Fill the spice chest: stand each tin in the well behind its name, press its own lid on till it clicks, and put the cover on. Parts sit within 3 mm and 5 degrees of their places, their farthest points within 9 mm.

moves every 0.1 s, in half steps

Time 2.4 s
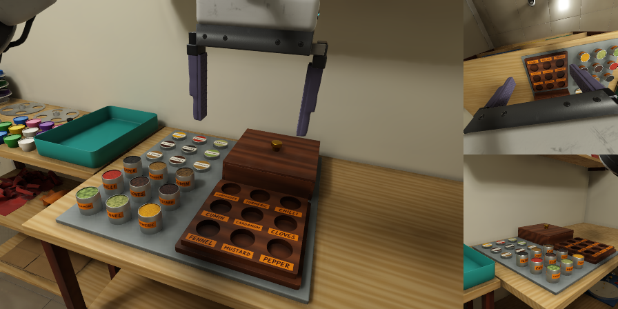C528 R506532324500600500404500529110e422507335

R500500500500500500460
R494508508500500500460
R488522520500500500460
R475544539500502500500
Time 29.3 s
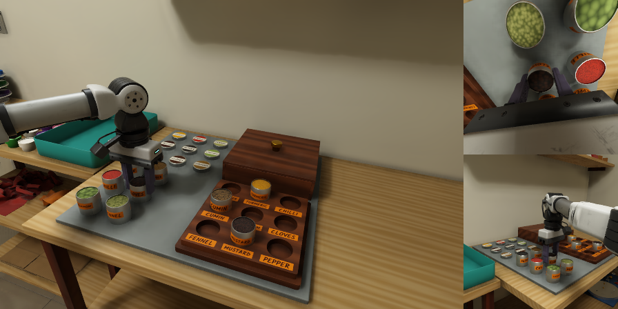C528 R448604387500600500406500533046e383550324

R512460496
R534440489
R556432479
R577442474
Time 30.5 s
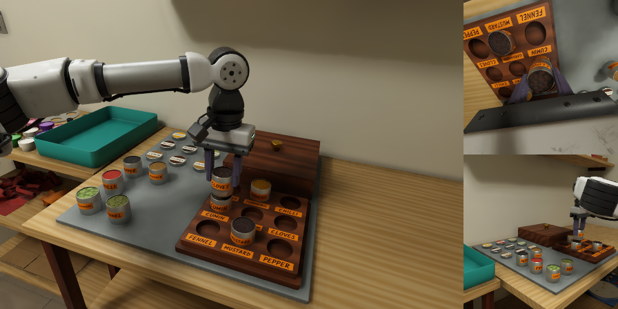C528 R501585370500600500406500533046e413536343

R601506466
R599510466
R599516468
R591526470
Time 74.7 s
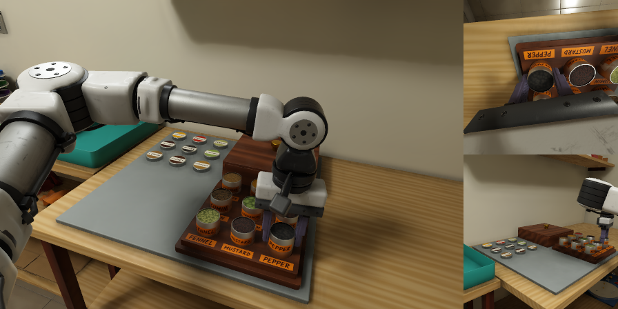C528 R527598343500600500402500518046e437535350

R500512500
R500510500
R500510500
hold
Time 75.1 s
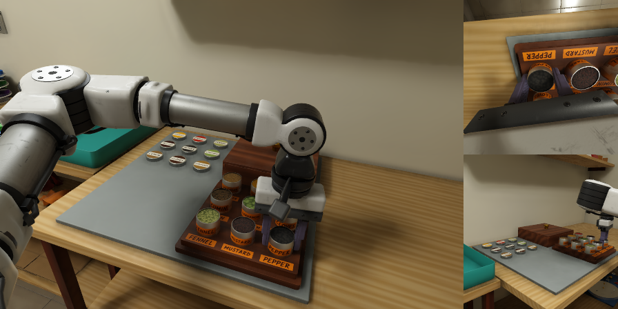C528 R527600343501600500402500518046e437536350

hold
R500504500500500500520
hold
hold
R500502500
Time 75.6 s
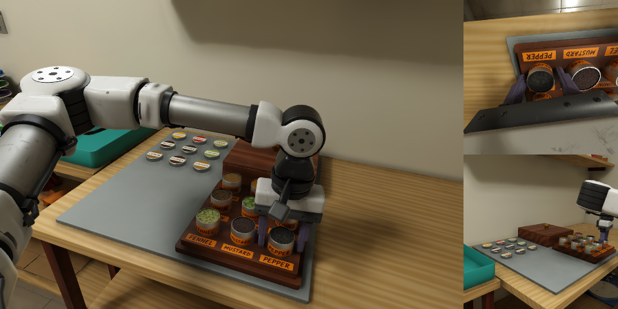C528 R527601343501600500402501518060e437537350

hold
hold
R500482500
R500464500
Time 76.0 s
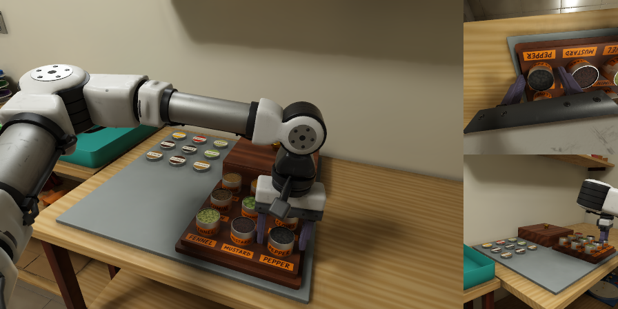C528 R527598343501600500402501518066e437536350

R496448504500502500500
R490442514500504500500
R473458537500504502500
R459480559500506500500
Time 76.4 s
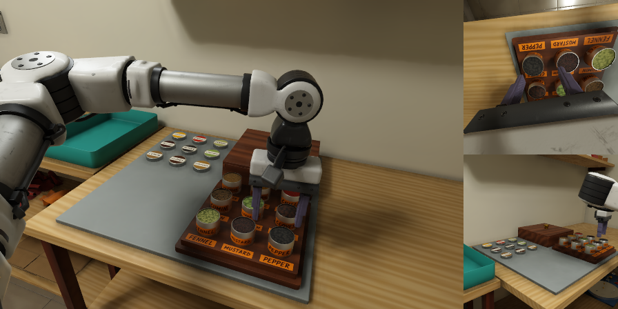C528 R523588348500600500402500521066e434532349

R448492575
R444498579500504500500
R444500579500504502500
R444502579500506500500
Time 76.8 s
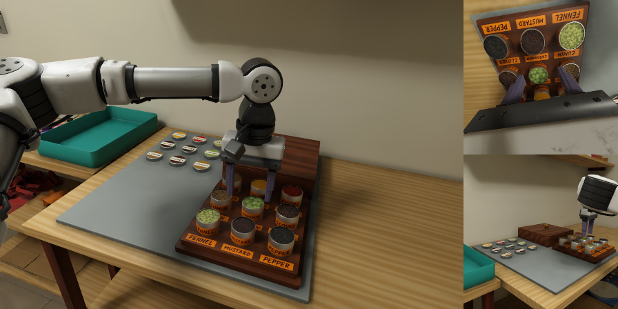C528 R512588363500600500403500524066e423534347

R446502575500506500500
R452504567500504500500
R469508545500504500500
R483512524
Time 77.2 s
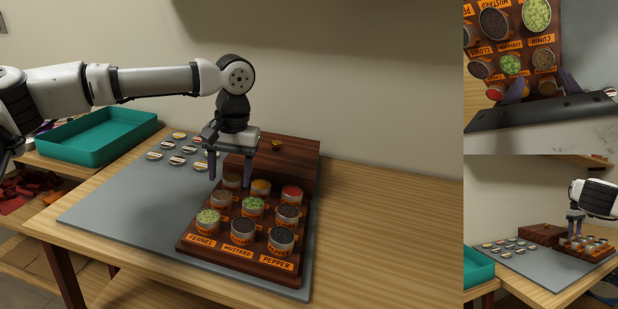C528 R502589377501600499404501527066e417537345

R496508508502502502500
hold
hold
hold
hold
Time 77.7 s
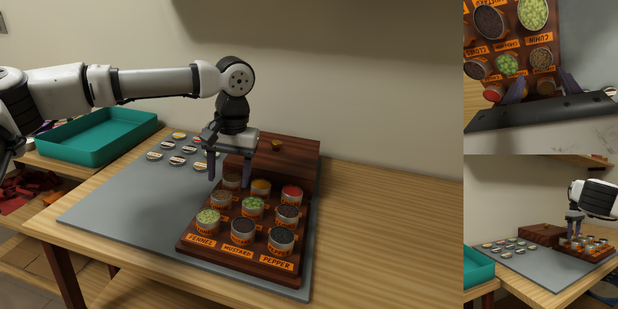C528 R501590378500600500404500528066e417537345

B503504499
B509511498
R498502502 B516518497
B523525496
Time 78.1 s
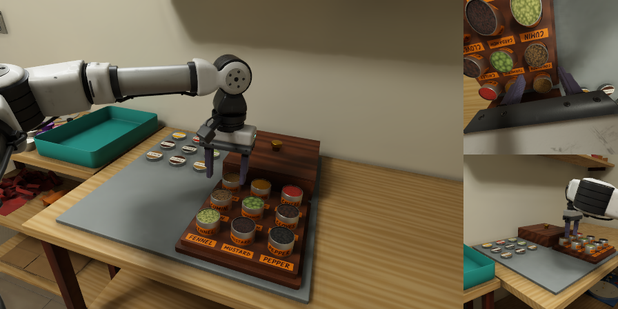C528 R500589380500600501404500529066e415537350

B528530495
B531535494
B533538494
B535539493
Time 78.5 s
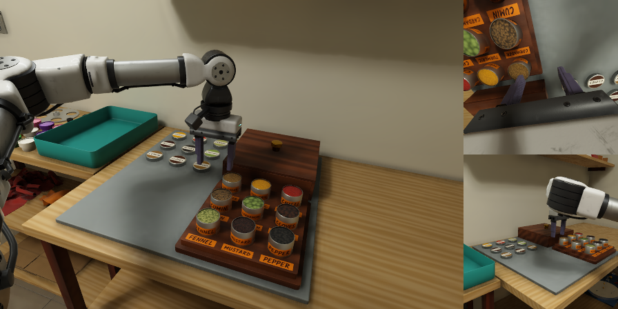C528 R493590395500600500405500530066e407537367

B535538493
B533537494
B530534495
B526529495
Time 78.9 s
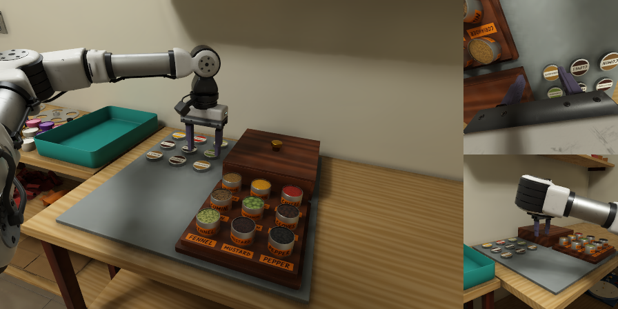C528 R484590415500600500405500532066e399537386

B521523496
B515517497
B509510498
hold
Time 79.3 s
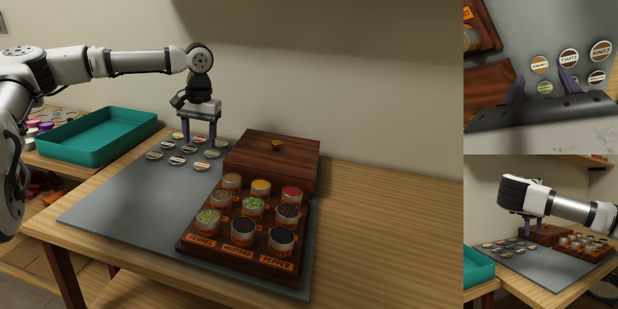C528 R480590424500600500406500533066e395537396

hold
hold
hold
hold
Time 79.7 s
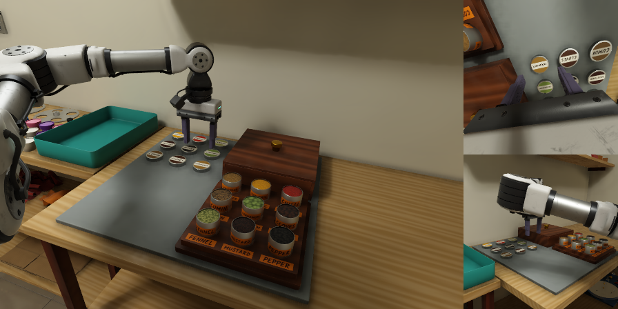C528 R481590423500600500406500533066e395537395

R502518500
R506538502
R508556504
R508564504500500498500
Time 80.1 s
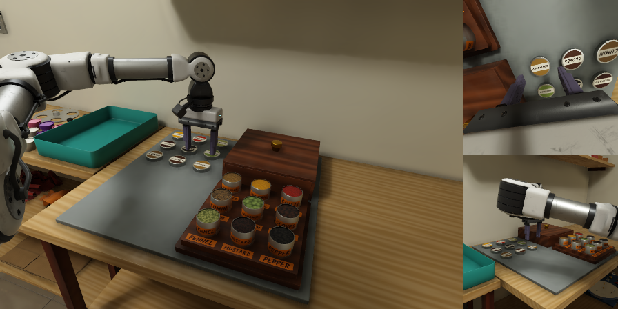C528 R482597424500600500406500533066e396540396

R504562502
R500552500
R500534500500500500500
R500520500
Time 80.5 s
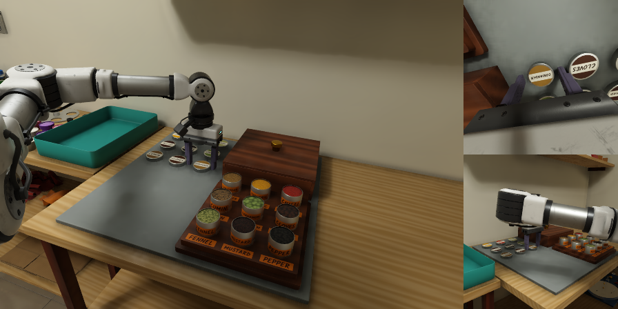C528 R482608424500600500406500533066e396546397

R500510500
hold
hold
R500498502500500500469
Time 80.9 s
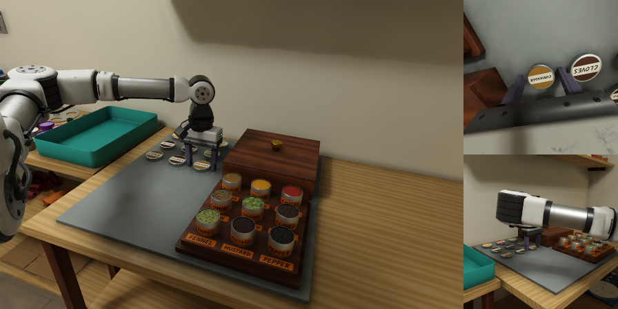C528 R482610424500600500406500533066e396547397

hold
hold
hold
hold
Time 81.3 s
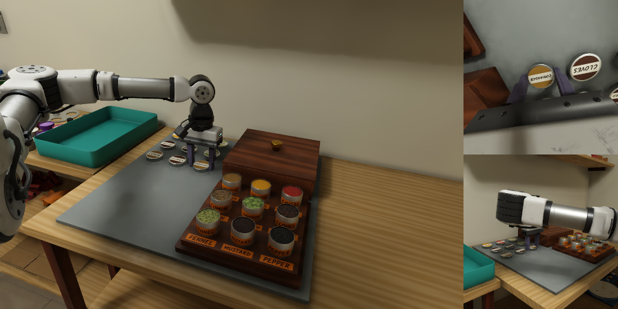C528 R482609424500600500406500533052e396547397

hold
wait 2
R500482498
R504458494
R512432480
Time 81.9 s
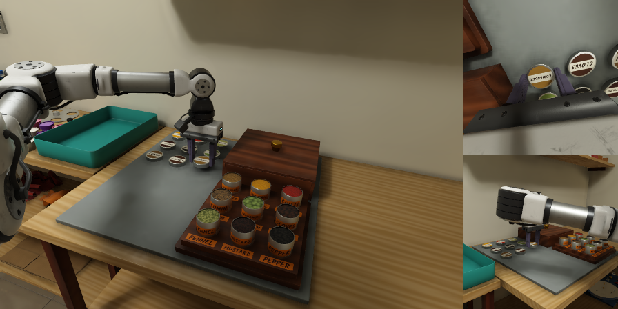C528 R483603423500600500406500533052e396544397

R521420464
R535432443
R548454425
R554476415
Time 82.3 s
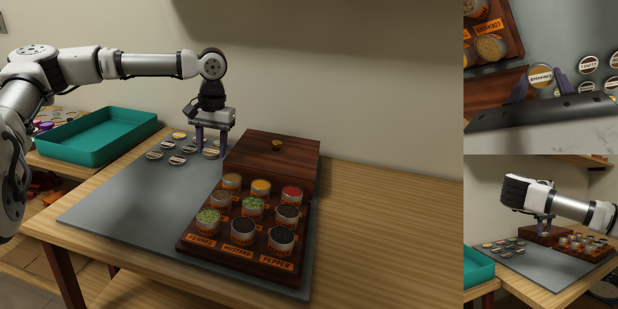C528 R491590410500600500406500533052e401536397

R556492413
R554502415
R550508423
R535514445
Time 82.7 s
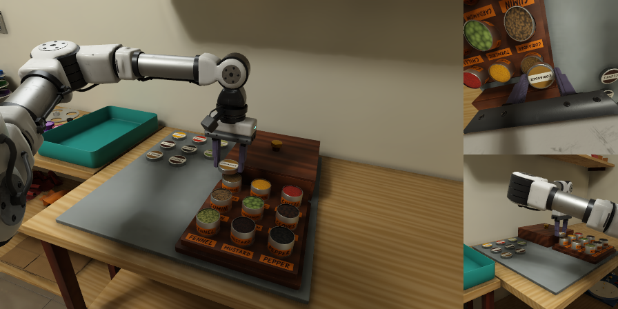C528 R503591393500600500406500533052e412534399

R521516468
R508510486
hold
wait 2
R498502500
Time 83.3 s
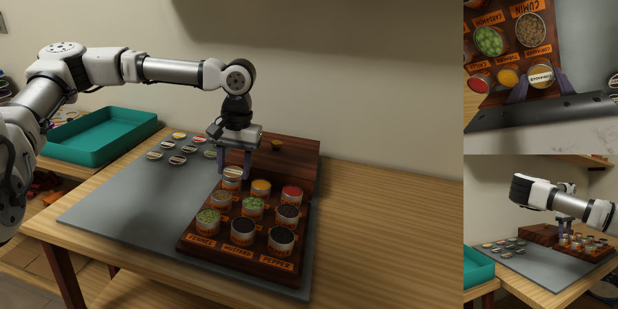C528 R505593390501600500406501533052e415535399

R498504500
R498506500
R498508500
R498510500
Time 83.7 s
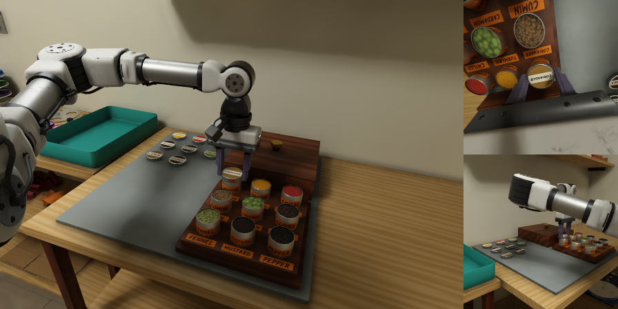C528 R504594390500600500406501533052e414535399

R500512500
R500512500
hold
hold
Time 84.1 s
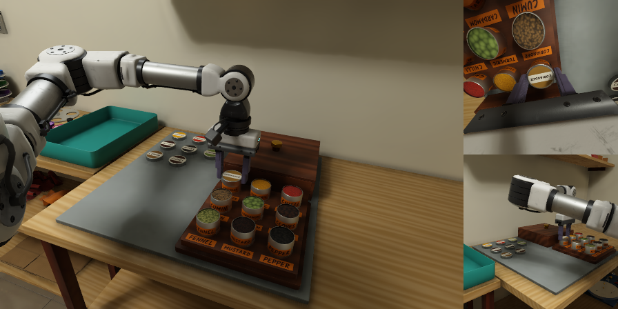C528 R504596390501600500406501533052e414536399

R500510500
R500516500
R500522500
R500526500
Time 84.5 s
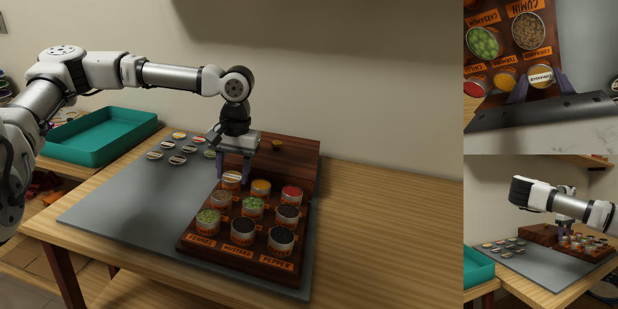C528 R504596390501600500406501533052e414536400

hold
hold
R500514500
R500504500500500502513
R500502500
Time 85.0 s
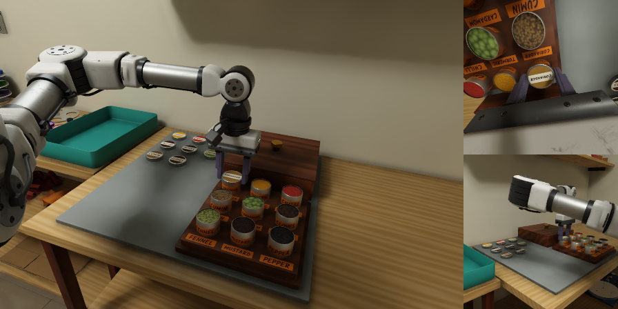C528 R504596390500600500406500533052e415536399

hold
hold
hold
hold
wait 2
